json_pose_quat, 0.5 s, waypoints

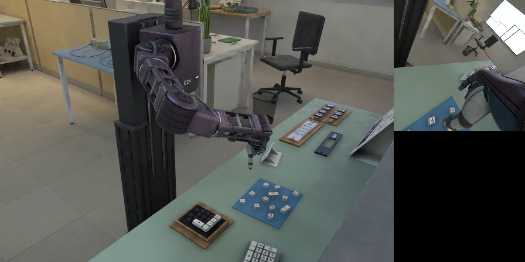R 399 -59 906, -1 3 -100, -36 93 3, 39, tips 13 4 105, 13 74 105, 5 37 63, -8 34 56, -18 33 50. Base. Camera 735 -940 1502, -47 75 -47, 85 53 1
{"arm": {"position": [0.399, -0.059, 0.906], "rotation": [0.004, 0.184, -0.983, -0.016], "gripper": 0.039, "thumb": [0.013, 0.004, 0.105], "index": [0.013, 0.074, 0.105], "middle": [0.005, 0.037, 0.063], "ring": [-0.008, 0.034, 0.056], "little": [-0.018, 0.033, 0.050]}, "base": [0.000, 0.000, 0.000]}

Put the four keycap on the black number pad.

{"arm": {"position": [0.414, -0.056, 0.877], "rotation": [0.007, 0.499, -0.867, -0.014], "gripper": 0.015, "thumb": [0.013, 0.015, 0.105], "index": [0.013, 0.060, 0.105], "middle": [0.005, 0.037, 0.062], "ring": [-0.008, 0.034, 0.055], "little": [-0.017, 0.033, 0.050]}}
